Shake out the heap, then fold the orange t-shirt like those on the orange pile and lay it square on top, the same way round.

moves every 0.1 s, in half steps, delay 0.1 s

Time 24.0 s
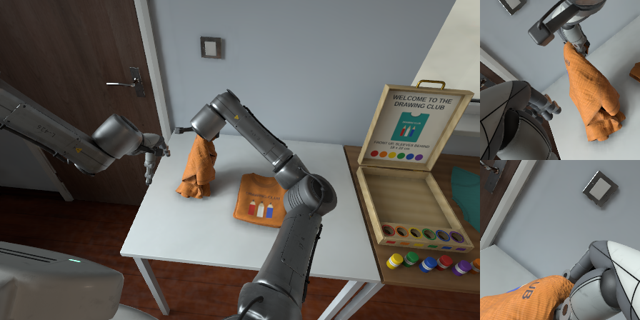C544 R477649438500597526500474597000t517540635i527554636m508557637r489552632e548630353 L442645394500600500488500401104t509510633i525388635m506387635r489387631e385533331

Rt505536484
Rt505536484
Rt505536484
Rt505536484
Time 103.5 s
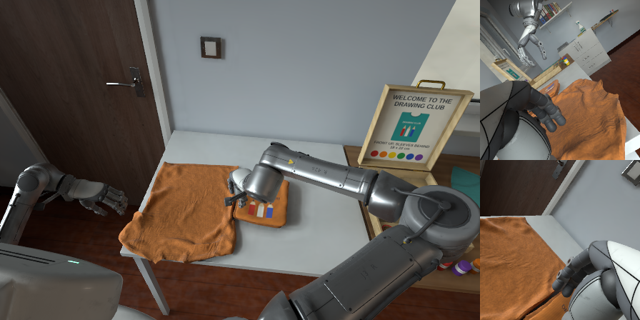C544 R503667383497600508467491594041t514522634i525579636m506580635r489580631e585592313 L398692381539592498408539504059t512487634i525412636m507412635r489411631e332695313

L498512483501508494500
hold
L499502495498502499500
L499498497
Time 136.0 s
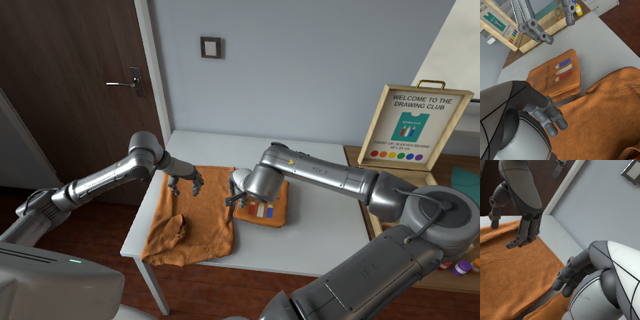C544 R504667383497600508467491594041t514522634i525579636m506580635r489580631e585592313 L458683401498600499402497481043t514479634i525420635m506420635r489419631e362666363

L475490531
L481492521501496498500
L489496510
hold
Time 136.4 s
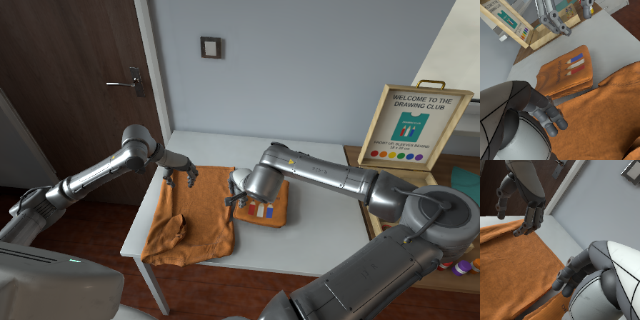C544 R504667383497600508467491594041t514522634i525579636m506580635r489580631e585592313 L453681408500600500403500478043t514479634i525420635m506420635r489419631e359665363

hold
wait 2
L492500509
L485502521500498500500
L477506535500496500500
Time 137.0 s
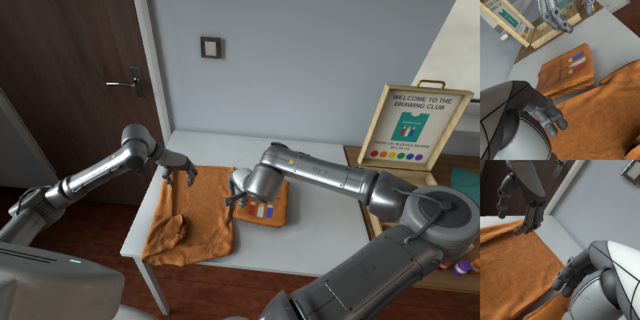C544 R504667383497600509467491594041t514522634i525579636m506580635r489580631e585592313 L452682410500600500403500477043t514479634i525420635m506420635r489419631e358664363

L470508547500494500500
L463510559500492500500
L459512569501492498500
L457514572501492498500
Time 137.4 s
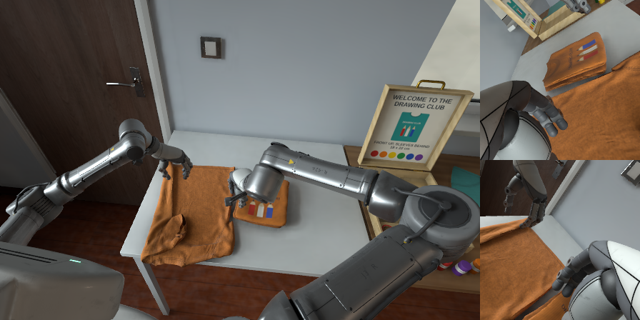C544 R504667383497600509467491594041t514522634i525579636m506580635r489580631e585592313 L445684422500600499404500472043t514479634i525420635m506420635r489419631e357662364

L456514571502492501500
L457512570502492501500
L456512571502492501500
L456514571502492501500
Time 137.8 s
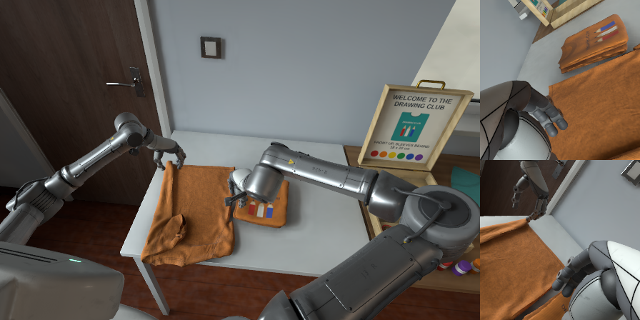C544 R504667383497600509467491594041t514522634i525579636m506580635r489580631e585592313 L436688437500600499406500467043t514479634i525420635m506420635r489419631e359659366

L458512571502492501500
L463512564503492499500
L468508555503494499500
L474506540502496501500
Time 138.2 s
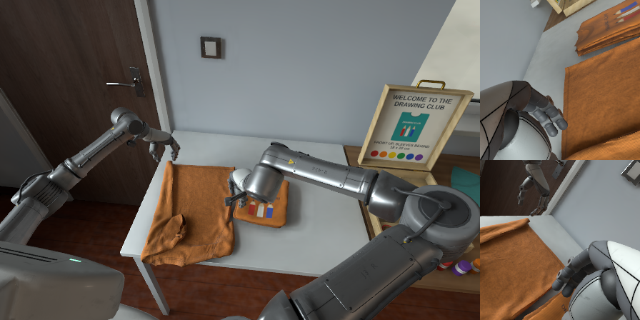C544 R504667383497600509467491594041t514522634i525579636m506580635r489580631e585592313 L429690450500600499407500463043t514479634i525420635m506420635r489419631e362656368

L481502528502496501500
L490502513
hold
hold
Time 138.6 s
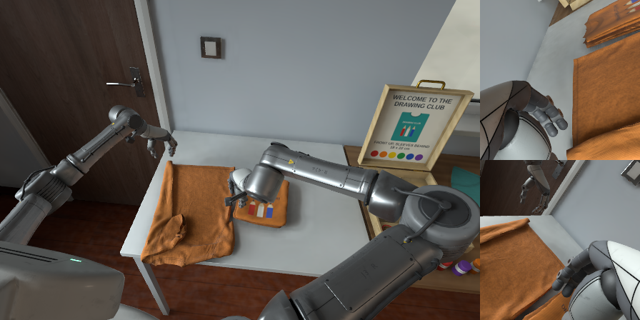C544 R504667383497600508467491594041t514522634i525579636m506580635r489580631e585592313 L426691455500600500408500461043t514479634i525420635m506420635r489419631e365653370

hold
hold
hold
L499496497
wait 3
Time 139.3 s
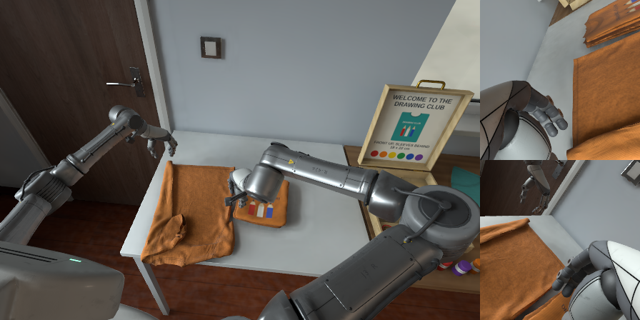C544 R504667383497600508467491594041t514522634i525579636m506580635r489580631e585592313 L426691455500600500408500461043t514479634i525420635m506420635r489419631e365653370

L501502498500504500500t500502500i500498500m500498500r500498500
L503508499500506500500t499504500i500496500m500496500r500496500
L507516500500510500500
L506522501500512500500
L506526501500514500500
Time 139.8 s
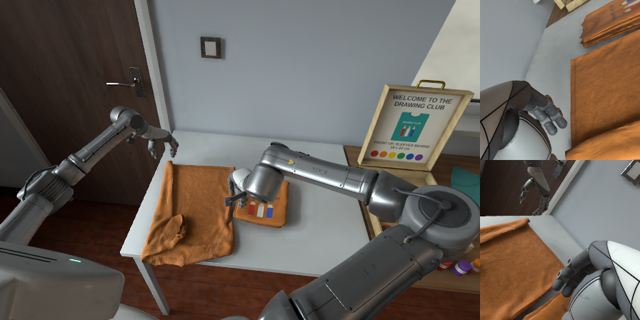C544 R504667383497600508467491594041t514522634i525579636m506580635r489580631e585592313 L427694456500600500406500466050t513482634i525416635m506416635r489416631e368653371

L506528501500516500500
L504530500500514500500
L504532498500512500500
L502536497
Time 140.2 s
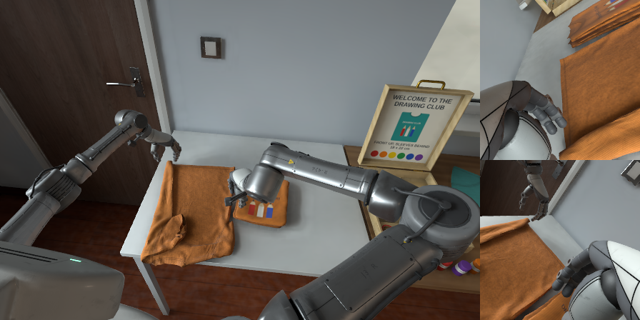C544 R504667383497600508467491594041t514522634i525579636m506580635r489580631e585592313 L428700456500600499403500476050t513483634i525416635m506416635r489416631e373653372

L499538497
L499532497
L499522497
L499510497
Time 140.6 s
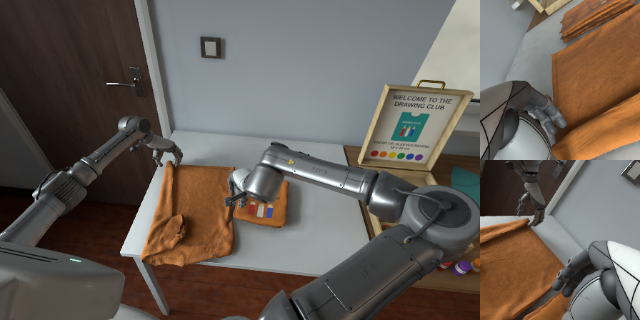C544 R504667383497600508467491594041t514522634i525579636m506580635r489580631e585592313 L429708456500600499403500478050t513483634i525416635m506416635r489416631e375655371

hold
hold
Lt500497500i500502500m500501500r500502500
Lt501494500i500505500m500504500r500505500
Li500505500r500505500
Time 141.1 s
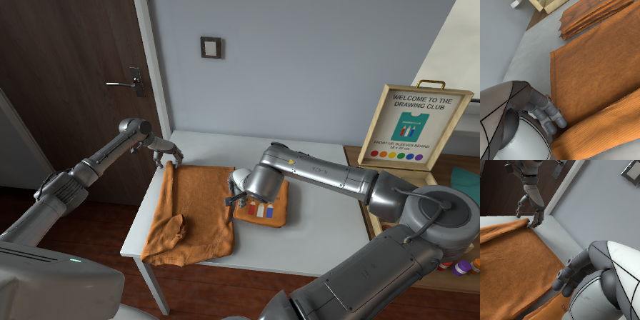C544 R504667383497600508467491594041t514522634i525579636m506580635r489580631e585592313 L429709456500600499403500478048t513481634i525417635m506416635r489417631e375656371

Lt501496500i500505500m500504500r500505500
Lt501496500i500505500m500504500r500505500
Li500505500m500504500r500505500
Lt501497500i500505500m500504500r500505500
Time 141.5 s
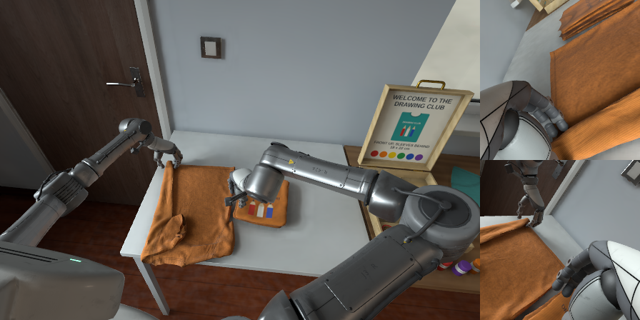C544 R504667383497600508467491594041t514522634i525579636m506580635r489580631e585592313 L429709456500600499403500478038t514476634i525423635m506421635r489422631e375656371

Lt501497500i500505500m500504500r500505500
Lt501497500i500505500m500504500r500505500
Lt501496500i500505500m500504500r500505500
Li500505500m500504500r500505500
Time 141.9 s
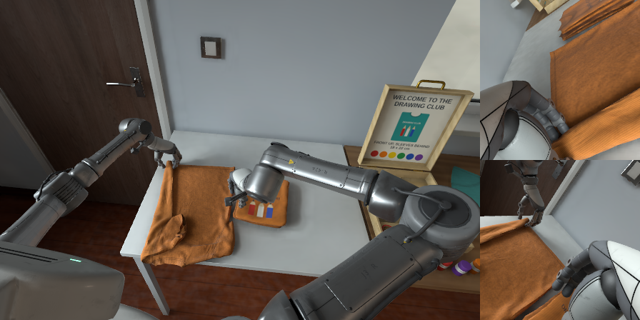C544 R504667383497600508467491594041t514522634i525579636m506580635r489580631e585592313 L429709456500600499403500478028t515472634i525429636m506426635r489429631e375656371

Lt501496500i500505500m500504500r500505500
Lt501496500i500506500m500504500r500505500
Li500506500m500504501r500505500
Lt501496500i500506499m500504500r500505500
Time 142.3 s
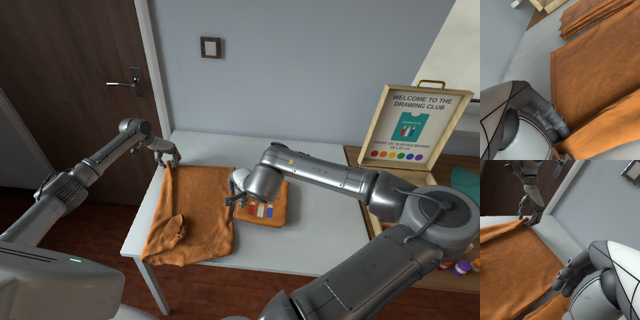C544 R504667383497600508467491594041t514522634i525579636m506580635r489580631e585592313 L429709456500600500403500478018t516468634i525435636m506431635r489435632e375656371

Lt501496500i500506499m500505500r500506500
Li500505500m500505500r500506500
Lt501496500m500505500r500506500
Lt501496500i500504500m500505500r500506500
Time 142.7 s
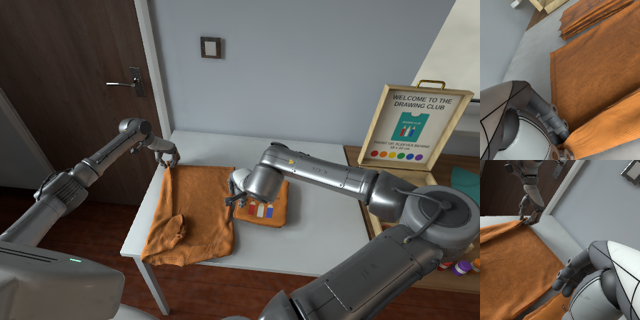C544 R504667383497600508467491594041t514522634i525579636m506580635r489580631e585592313 L429709456500600500403500478008t516464634i525442635m506437635r489442632e375656371

Li500505499m500505500r500505500
Lt501496500i500505499m500505500
Lt501495500m500505500
Lt501494500i499503499m500506499
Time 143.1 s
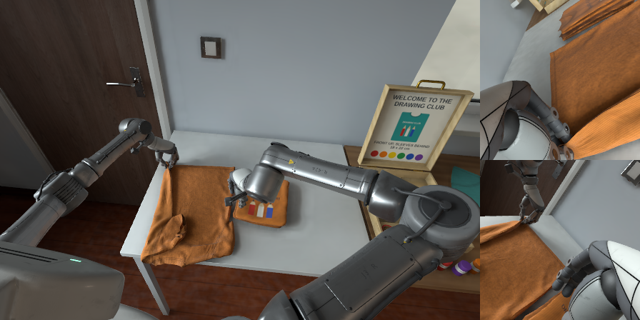C544 R504667383497600508467491594041t514522634i525579636m506580635r489580631e585592313 L429709456500600500403500478001t517462635i526446635m506443636r489448632e375656371

Lm500506499
Lt502485495i497507497m500505497
Lt503473489i496514494m499508495
Lt505465484i494519491m499511494
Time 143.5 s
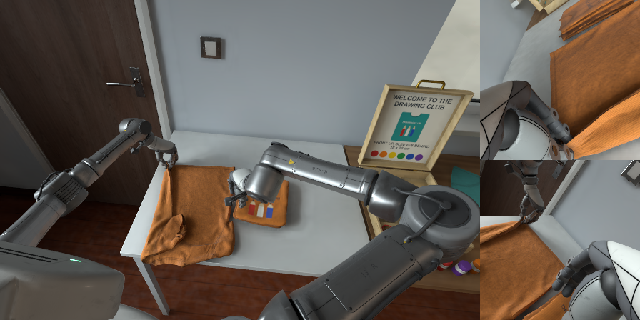C544 R504667383497600508467491594041t514522634i525579636m506580635r489580631e585592313 L429709456500600499403500478000t517460635i526446636m506444636r489449632e375655371

Lt504466484
Lt504468485
Lt504468485
Lt504468485
Lt504468485
Lt504468485
Lt504468485
Lt504468485
Lt504468485
Lt504468485
Lt504468485
Lt504468485
Lt504468485
Lt504468485
Lt504468485
Lt504468485
Lt504468485
Lt504468485
Lt504468485
Lt504468485
Lt504468485
Lt504468485
Lt504468485
Lt504468485
Lt504468485
L499492497t504468485
L502488497501500503500t504468485
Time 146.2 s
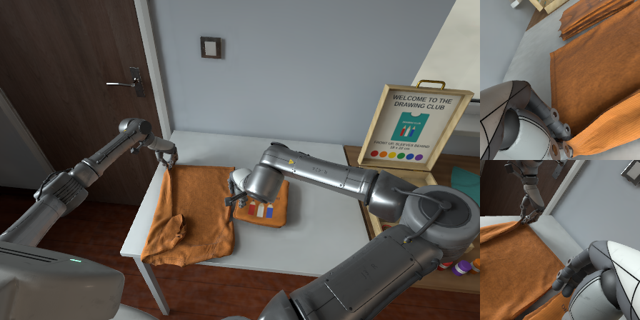C544 R504667383497600508467491594041t514522634i525579636m506580635r489580631e585592313 L429709456500600499403500478000t517457634i527446636m506446636r489449632e375655371

L505480496501500505500t504468485
L509476496500500507500t504468485
L513474498498502508500t504468485
L518478497497500510500t504468485
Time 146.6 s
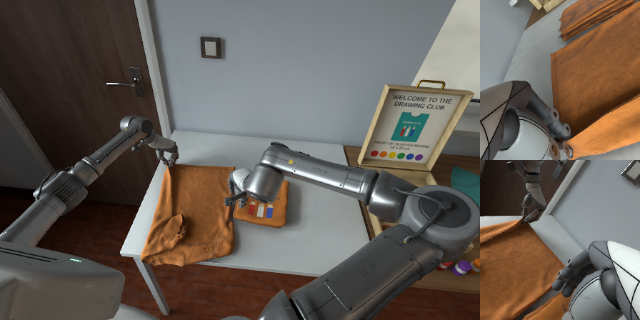C544 R504667383497600508467491594041t514522634i525579636m506580635r489580631e585592313 L430706456497600500403497478000t517457634i527446636m506446636r489449632e375654372

L523484497497500512500t504468485
L525490496497500512500t504468485
L525492496497500512500t504468485
L525494496497500512500t504468485
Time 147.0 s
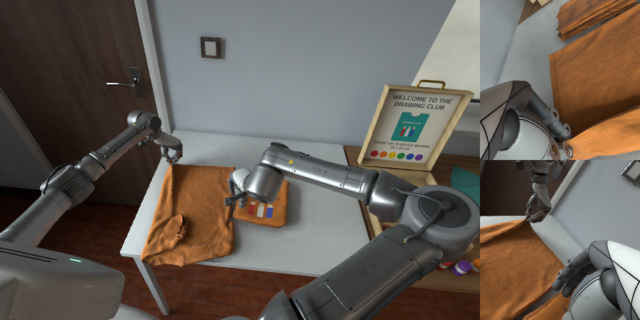C544 R504667383497600508467491594041t514522634i525579636m506580635r489580631e585592313 L434702456488599497403488478000t517457634i527446636m506445636r489449632e383649374

L524496495497500512500t504468485
L523500497497500512500t504468485
L521504496497500512500t504468485
L522506494497500512500t504468485
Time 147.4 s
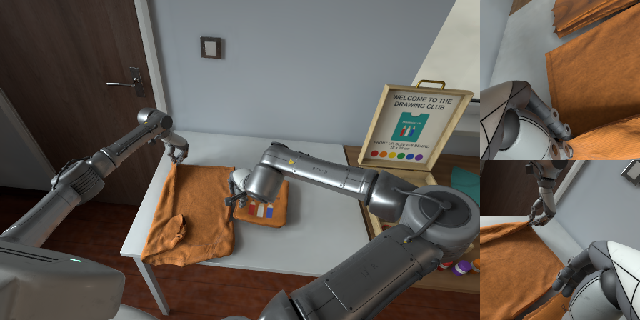C544 R504667383497600508467491594041t514522634i525579636m506580635r489580631e585592313 L439703456479598495405478478000t517457634i527446636m506445636r489449632e393645376

L519508495498500511500t504468485
L516508496499500509500t504468485
L512506495500500507500t504468485
L507504492t504468485
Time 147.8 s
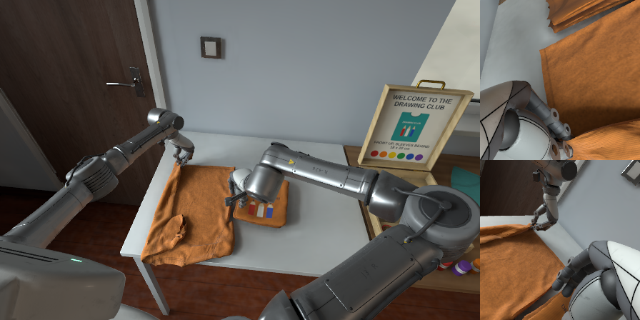C544 R504667383497600508467491594041t514522634i525579636m506580635r489580631e585592313 L443704456473596494406472479000t517457634i527446636m506445636r489449632e402642375

L501500494501500503500t504468485
Lt504468485
Lt504468485
Lt504468485
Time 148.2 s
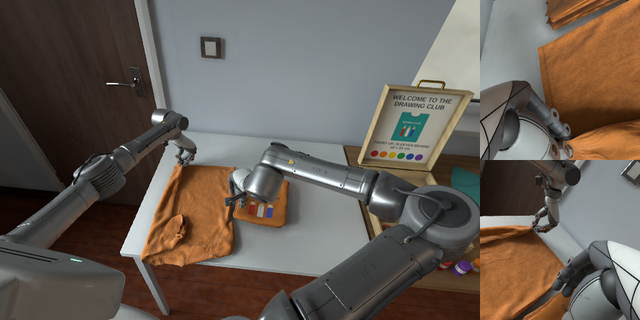C544 R504667383497600508467491594041t514522634i525579636m506580635r489580631e585592313 L444705456470595493407469479000t517457634i527446636m506445636r489449632e407640375

Lt504468485
Lt504468485
L499500490501500498500t504468485
L504502489501498494500t504468485
L506504490502498492500t504468485
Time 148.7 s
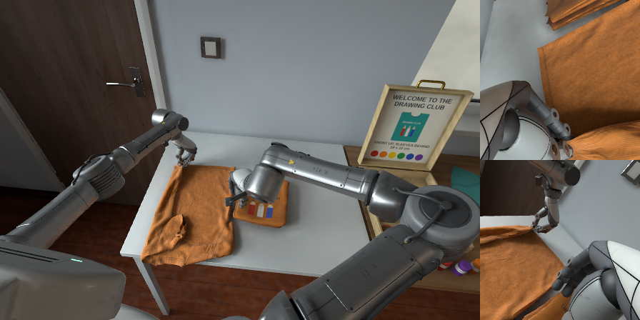C544 R504667383497600508467491594041t514522634i525579636m506580635r489580631e585592313 L444706456471595494407470479000t517457634i527446636m506445636r489449632e406641375

L509502489502498489500t504468485
L509502489502496489500t504468485
L509502489502496489500t504468485
L506502490t504468485
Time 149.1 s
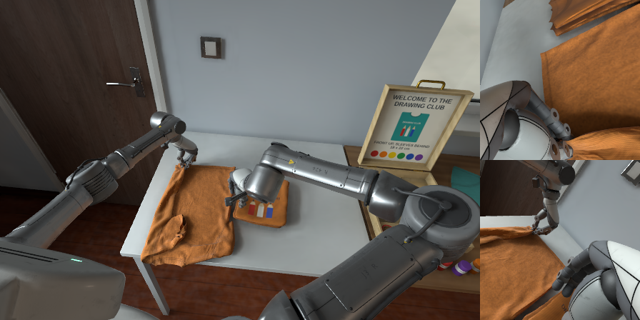C544 R504667383497600508467491594041t514522634i525579636m506580635r489580631e585592313 L447707455478597494406478476000t517457634i527446636m506445636r489449632e398647375

L501500494502498497500t504468485
Lt504468485
Lt504468485
Lt504468485
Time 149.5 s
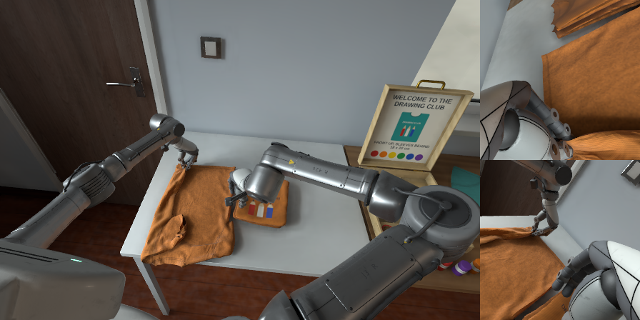C544 R504667383497600508467491594041t514522634i525579636m506580635r489580631e585592313 L448707454480598495406479475000t517457634i527446636m506445636r489449632e397648374

Lt504468485
Lt504468485
L497496494t504468485
Lt504468485
L496498495t504468485
Lt504468485
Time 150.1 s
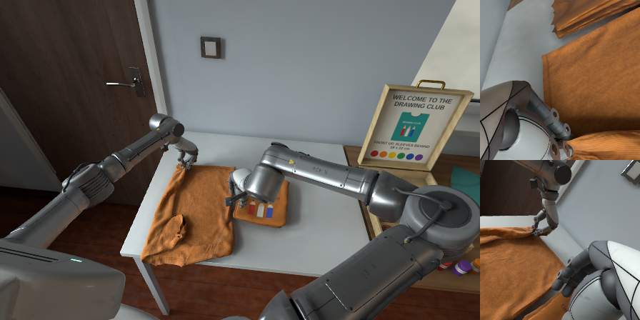C544 R504667383497600508467491594041t514522634i525579636m506580635r489580631e585592313 L448707454480598495406479475000t517457634i527446636m506445636r489449632e396649374

Lt504468485
Lt504469485
Lt502479490i495510495m500504496r500494500
Lt499500498i498494500m500490499r500487500
Lt497515500i499482500m500482500r500479500
Lt497519501i500481500m500483500r500483500
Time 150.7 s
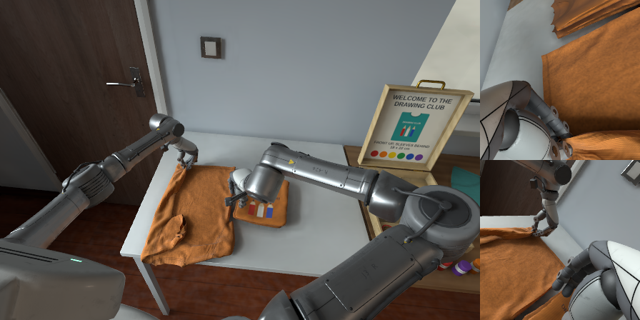C544 R504667383497600508467491594041t514522634i525579636m506580635r489580631e585592313 L448707454480598495406479475004t517458633i525439636m506436635r489436632e396649374

Lt497518501i499483499m500488500r500489500
Lt499507500i499494500r500495500
Lt500501500
hold
